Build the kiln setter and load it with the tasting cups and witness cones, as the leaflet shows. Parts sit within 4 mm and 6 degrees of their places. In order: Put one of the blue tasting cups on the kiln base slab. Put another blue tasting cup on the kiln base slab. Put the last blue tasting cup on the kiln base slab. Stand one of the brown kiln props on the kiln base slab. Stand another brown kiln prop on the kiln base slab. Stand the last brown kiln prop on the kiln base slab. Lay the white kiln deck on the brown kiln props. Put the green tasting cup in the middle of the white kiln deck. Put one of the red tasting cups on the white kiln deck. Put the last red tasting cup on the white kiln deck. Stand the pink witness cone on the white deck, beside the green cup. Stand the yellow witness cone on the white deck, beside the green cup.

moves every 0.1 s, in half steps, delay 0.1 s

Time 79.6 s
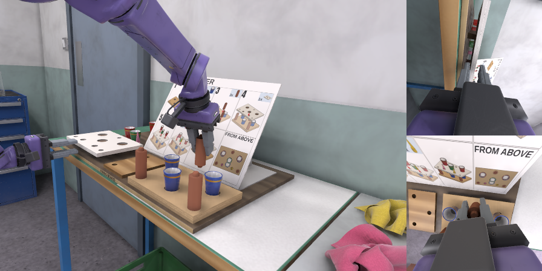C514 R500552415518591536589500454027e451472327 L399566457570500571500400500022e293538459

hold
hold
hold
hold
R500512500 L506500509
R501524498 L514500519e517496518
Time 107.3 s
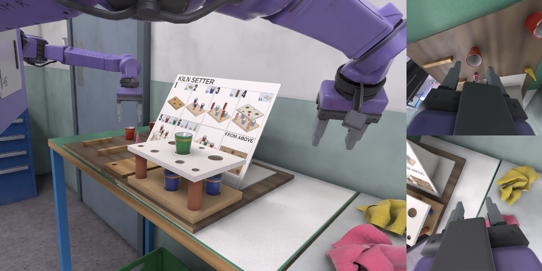C514 R563532380512583555598500479052e486478305 L429556507507598480595500530061e343493504

hold
L500510500
L498522499
L498536499
L498544499
L497544501
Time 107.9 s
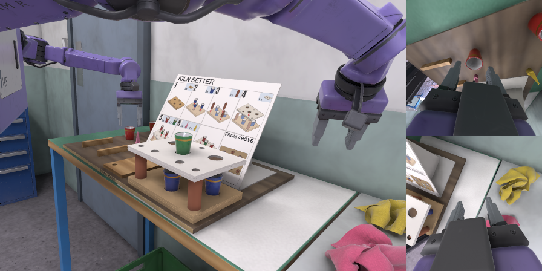C514 R563532380512583555598500479052e486478306 L429561507506598480595500530061e344494504

L497536501
hold
L498508499
hold
hold
L500500500500500500460
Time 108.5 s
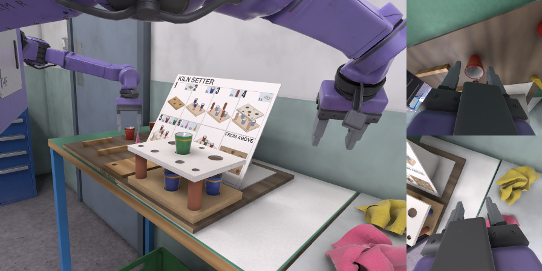C514 R563532380512583555598500479052e486478305 L428566507507598480595500530061e344494504

L500500500500500500460
L500500500500500500460
L500500500500500500490
L500498500500500500490
L501486498500500500490
L502468497
